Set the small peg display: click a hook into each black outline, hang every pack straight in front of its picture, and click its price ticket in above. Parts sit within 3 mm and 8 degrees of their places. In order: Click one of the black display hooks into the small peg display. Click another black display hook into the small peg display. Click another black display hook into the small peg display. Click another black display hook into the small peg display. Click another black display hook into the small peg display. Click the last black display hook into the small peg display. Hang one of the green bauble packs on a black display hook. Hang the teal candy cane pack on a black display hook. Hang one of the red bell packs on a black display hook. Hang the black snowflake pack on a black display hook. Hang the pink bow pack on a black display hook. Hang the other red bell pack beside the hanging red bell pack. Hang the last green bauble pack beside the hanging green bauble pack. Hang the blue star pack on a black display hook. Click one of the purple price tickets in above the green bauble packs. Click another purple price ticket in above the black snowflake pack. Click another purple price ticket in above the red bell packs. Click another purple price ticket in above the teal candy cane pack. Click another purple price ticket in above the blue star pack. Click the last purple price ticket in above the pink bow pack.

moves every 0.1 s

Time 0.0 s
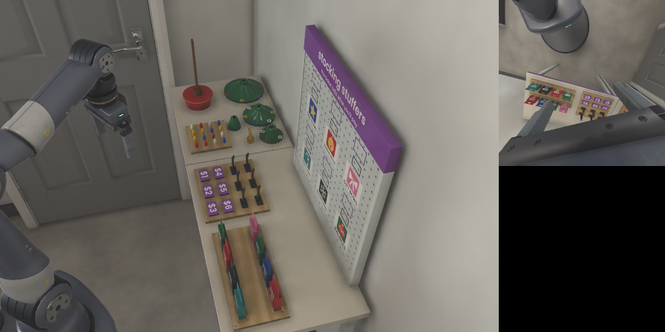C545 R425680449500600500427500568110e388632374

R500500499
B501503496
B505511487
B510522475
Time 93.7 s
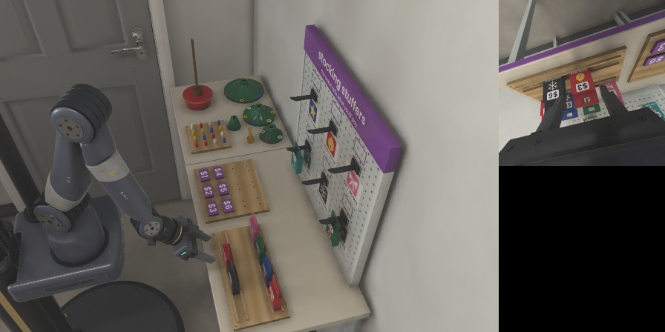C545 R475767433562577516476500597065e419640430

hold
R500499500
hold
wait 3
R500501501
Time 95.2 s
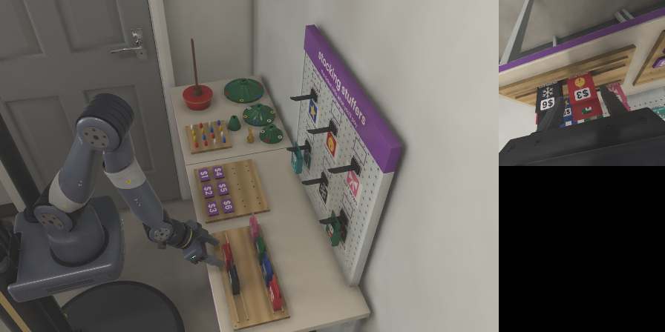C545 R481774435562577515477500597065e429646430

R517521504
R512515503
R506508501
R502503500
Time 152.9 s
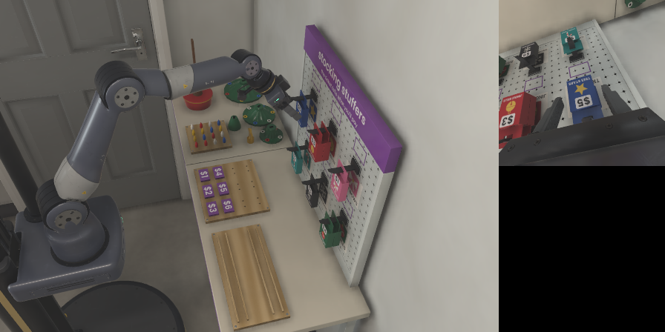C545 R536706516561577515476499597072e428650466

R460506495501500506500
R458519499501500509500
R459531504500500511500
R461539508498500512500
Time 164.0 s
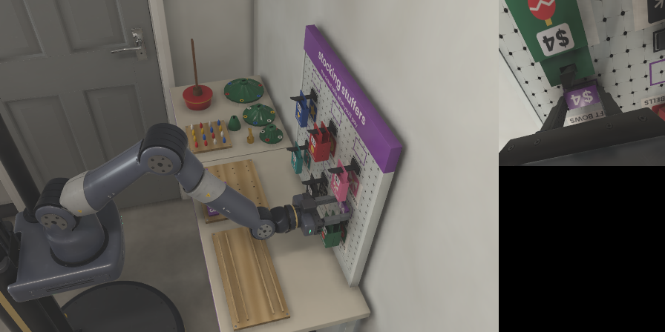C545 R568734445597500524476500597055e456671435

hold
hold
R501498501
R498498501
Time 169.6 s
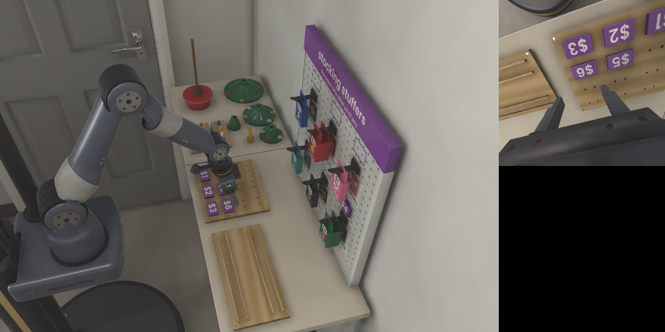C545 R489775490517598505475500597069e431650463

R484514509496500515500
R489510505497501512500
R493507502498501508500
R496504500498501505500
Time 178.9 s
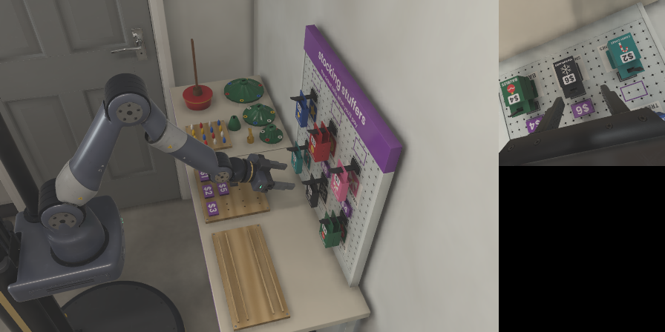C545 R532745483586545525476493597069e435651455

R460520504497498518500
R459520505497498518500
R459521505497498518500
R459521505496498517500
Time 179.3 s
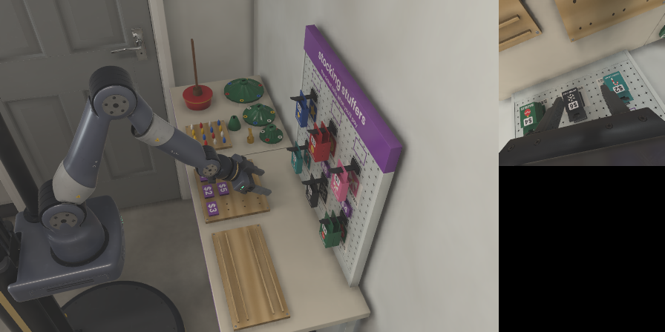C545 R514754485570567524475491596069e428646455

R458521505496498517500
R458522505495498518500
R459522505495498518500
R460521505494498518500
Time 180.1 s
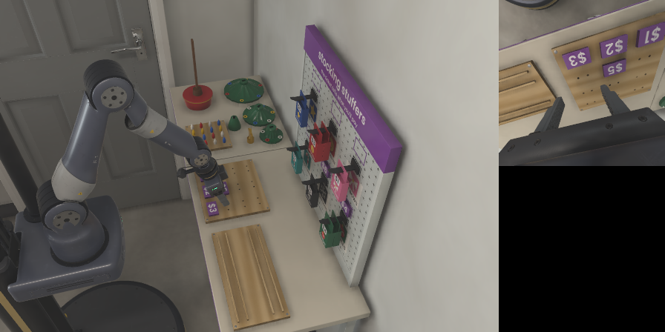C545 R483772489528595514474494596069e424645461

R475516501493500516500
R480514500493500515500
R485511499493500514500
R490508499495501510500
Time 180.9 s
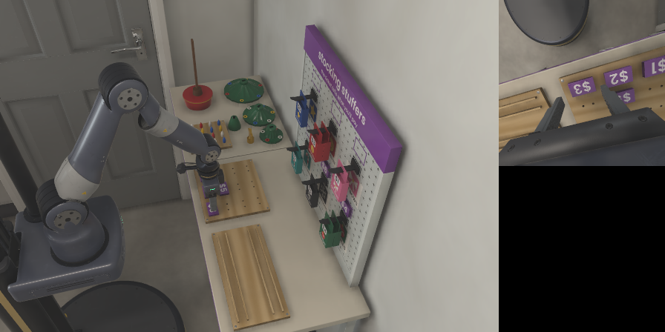C545 R472779489500600500476500597069e430651466

hold
hold
hold
R500500499
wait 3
R500506499
R500513500
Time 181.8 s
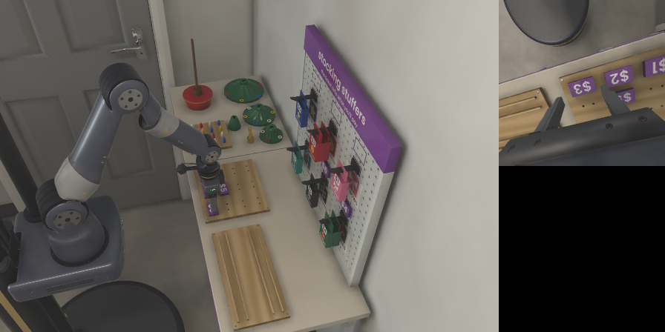C545 R472780489500600500476500597069e431652467

R500519500
R499522500499500500500
R499517499
R500509500
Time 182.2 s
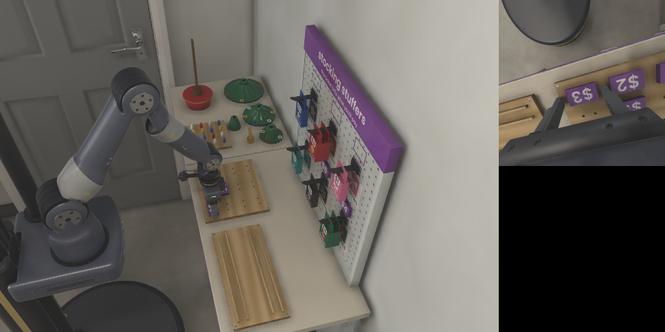C545 R472789489500600499476501597069e436657470

R500503499
hold
hold
R499499500500500499460
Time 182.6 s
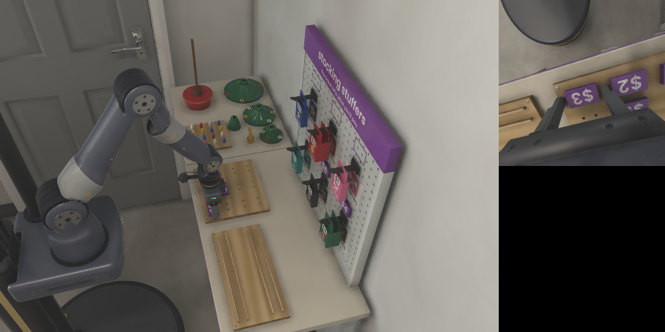C545 R473790489500600499476501597069e436657470

R499499500500500499460
R500499499500500500460
R500500499500500500460
R499500499500500500490
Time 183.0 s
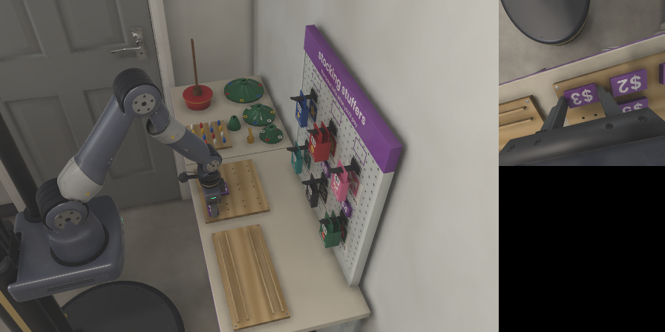C545 R473790489500600499476501597055e436657470

R499500499500500500490
R499499499500500500490
R500495499
R500490499
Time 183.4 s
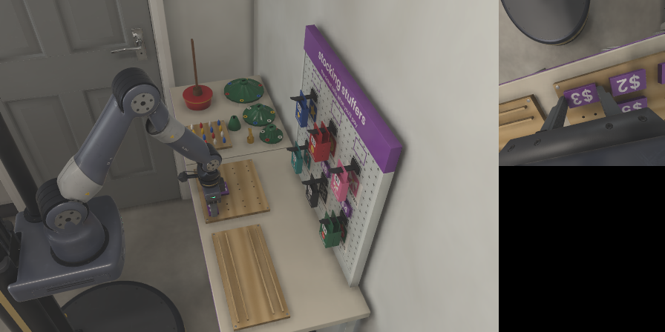C545 R473788489501600499476501597055e436657470

R501481500501500499500
R502473500503499497500
R504465500504499493500
R507459500506499489500
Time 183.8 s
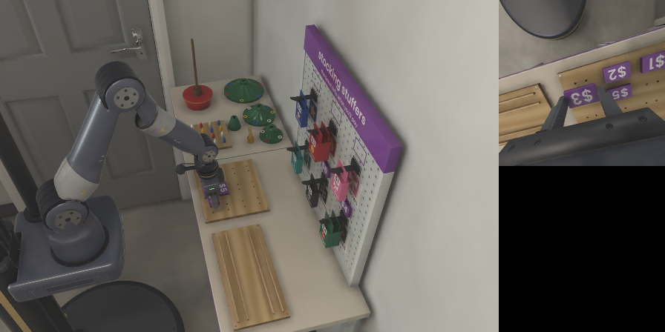C545 R474776490508600504475498597055e428650465

R511455499507499486500
R515454498508500484500
R519454498508500484500
R522453498508501483500
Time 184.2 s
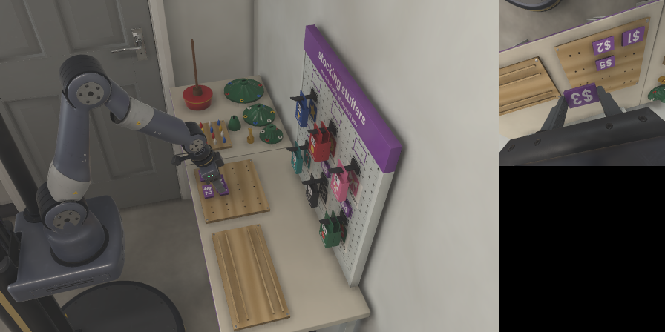C545 R481756489531594515473493596055e414639456

R524453498508501482500
R526454497507501482500
R528453496507502482500
R530452495507502482500
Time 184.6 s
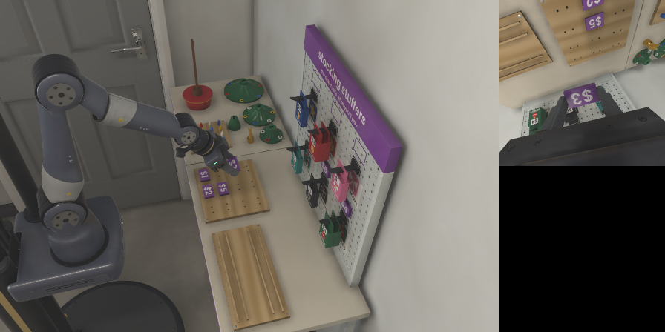C545 R492738488553582523473490596055e402635449

R532452495506502482500
R535452495505502482500
R536453494505502482500
R536453494505502482500
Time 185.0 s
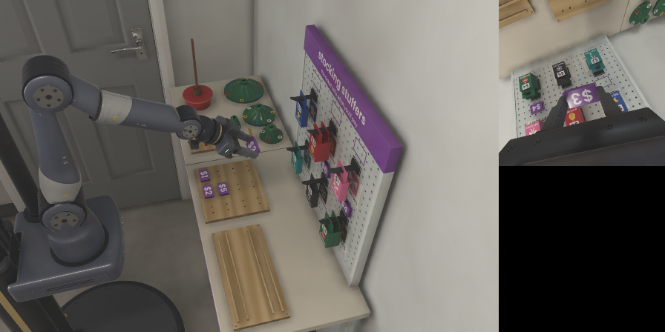C545 R508715486575560528473489596055e398634445

R538453493504502482500
R538456493503503483500
R540458493503503483500
R541459493503502482500
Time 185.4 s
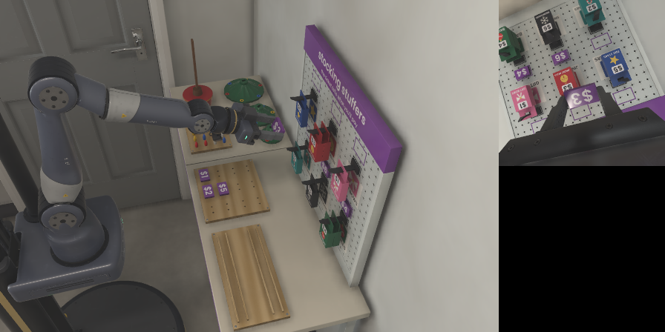C545 R526695484589537527474492596055e401634445

R543463493502502482500
R544467494502502481500
R545476495501502482500
R542486496500502483500
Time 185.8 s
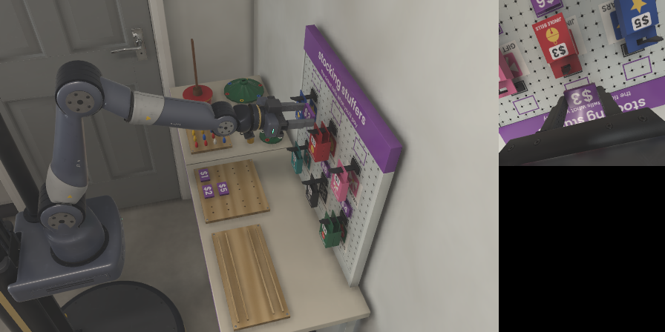C545 R543684482596515526475496597055e413638448

R535496499500501486500
R527502500500501490500
R517502500500501495500
R508501501500500498500
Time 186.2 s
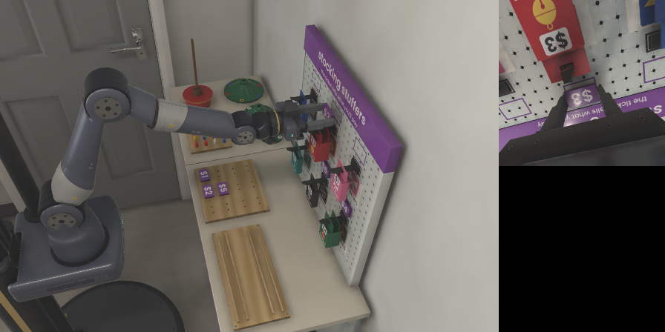C545 R556683482597500524476500597055e426644450

R502500500
hold
hold
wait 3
R498499500
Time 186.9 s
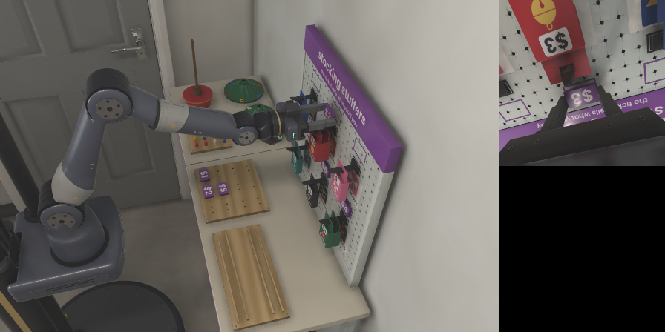C545 R557684482597500524476500597055e427645450

hold
hold
hold
R501498499499501500500
R502498498
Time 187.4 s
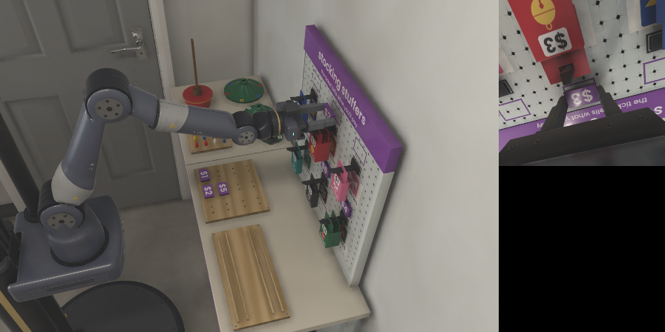C545 R557683482597500524476501597055e426645451

R503499499
R503499499
R504499500
R505499501
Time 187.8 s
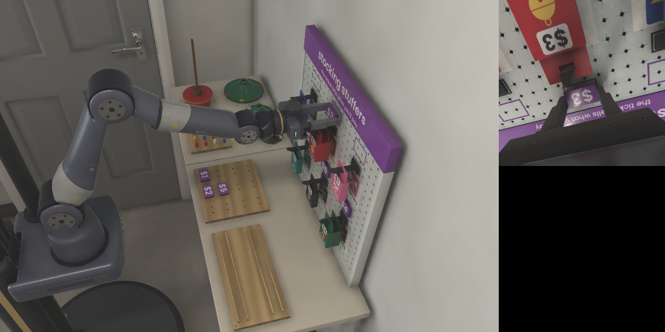C545 R558683482597500523477501597055e428645451

hold
hold
R499499499
hold
R500499499
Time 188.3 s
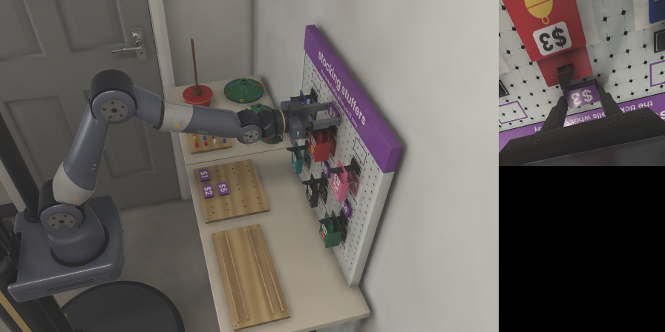C545 R560683482597500523477501597055e429646451

R504499500
R509499502
R512499503
R513499503
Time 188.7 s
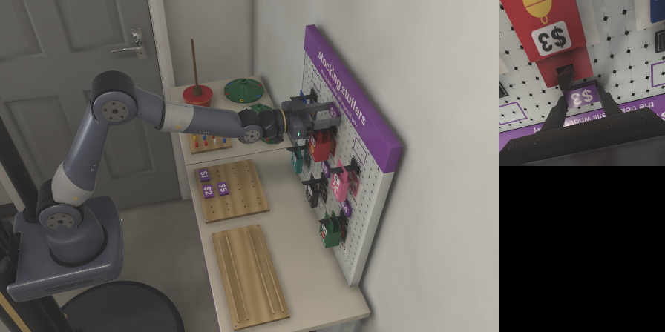C545 R560683483597500523477501597055e430647451

R509499502
R504499500
R500499499
R496499499
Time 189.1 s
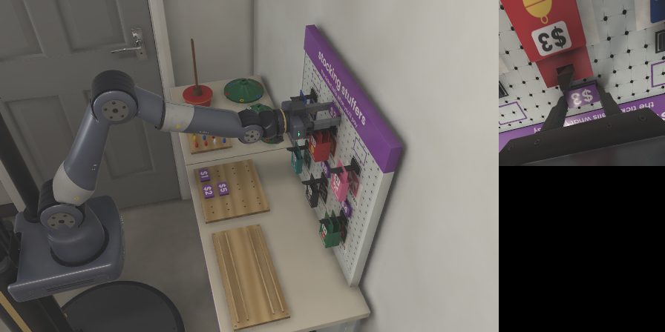C545 R560683483597500523477501597055e429646451

R496499499
hold
hold
R497499499500500499514
hold
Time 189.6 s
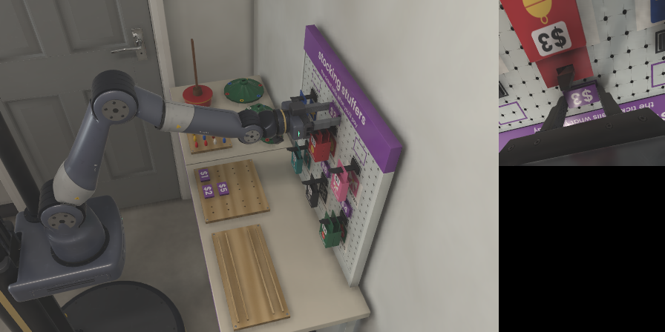C545 R560684483597500523477501597060e429646451

hold
hold
R497499499
R492499497500500501500
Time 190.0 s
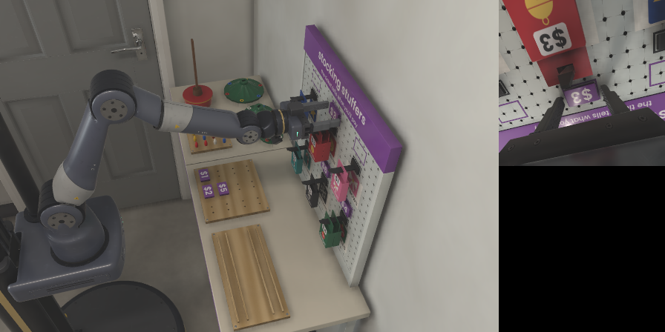C545 R559683482597500523477501597069e428646451

R483500496501500503500
R474502496502500506500
R467508499502499510500
R464516502501498514500
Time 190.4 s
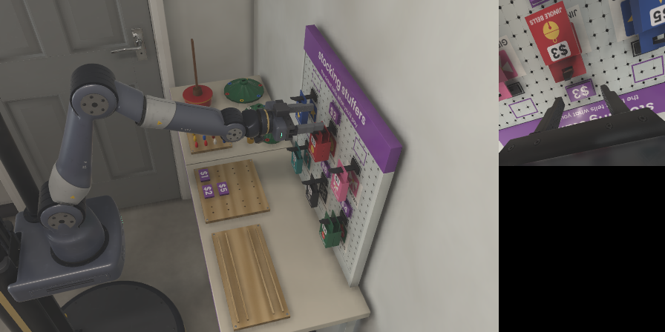C545 R547686482596511524476496597069e420641449

R462525506501498517500
R460531510501498519500
R460536512500497519500
R461539512499497518500
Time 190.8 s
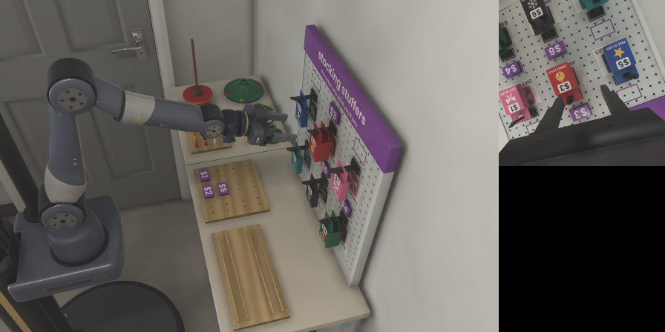C545 R530701486589536528474489596069e409637448

R461542513499497518500
R461542514498497518500
R461542515497497518500
R461543515497497517500
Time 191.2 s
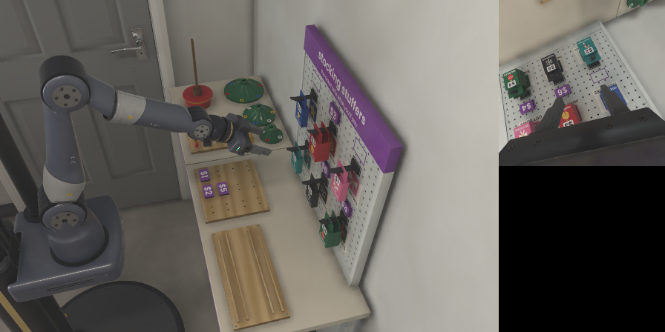C545 R515717491577556530474485595069e405636449

R462543515497497517500
R463543515496496517500
R463544515495496518500
R464544514494497517500
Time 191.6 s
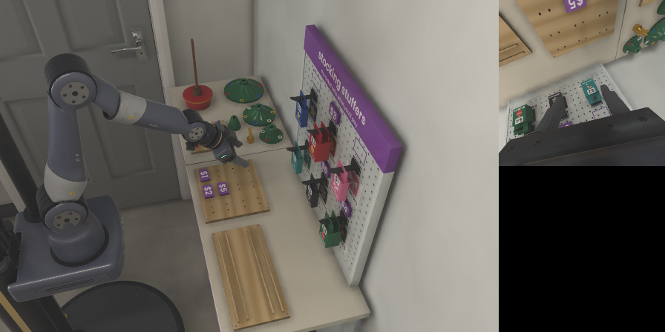C545 R499736498559576529473484595069e407637452

R464544514494497517500
R464544513493497518500
R466543512492497518500
R467543511491497517500
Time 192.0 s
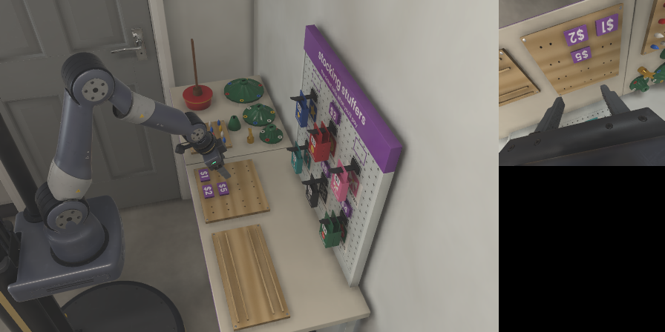C545 R484755504536591522473488595069e414640460

R469541510491498516500
R472538508491499516500
R475535507490500516500
R480529504491501514500
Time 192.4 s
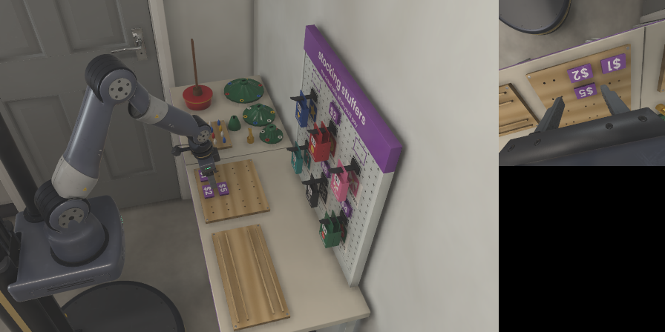C545 R472772508512599508473495596069e422648471

R486522502492502511500
R492513500495501507500
R495506500497501504500
R498502499
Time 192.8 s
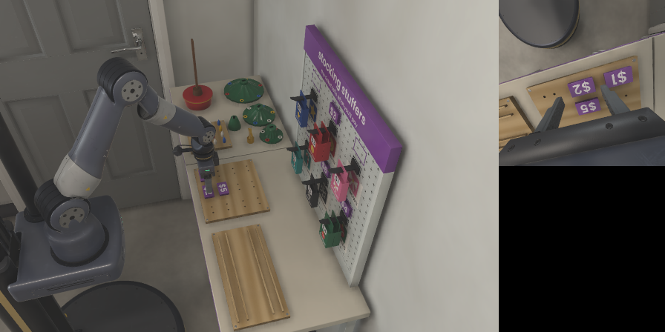C545 R467779509500600499476501597069e427654477

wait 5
R500499499
hold
hold
R500506499
